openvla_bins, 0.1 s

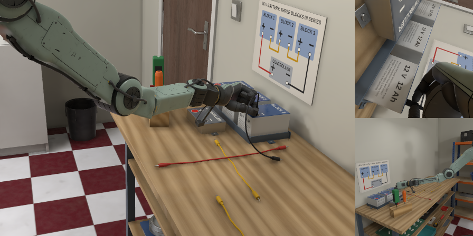R 278 -28 1490, 92 39 2, 17 -44 88, 1, tips 21 41 128, 25 68 130, 8 55 76, -14 52 67. Base. Camera 1530, 4 -91 -40

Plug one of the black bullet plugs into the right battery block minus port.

127 127 128 128 128 128 14 128 125 128 128 131 128 128 128 130 128 128 129 128 128 128
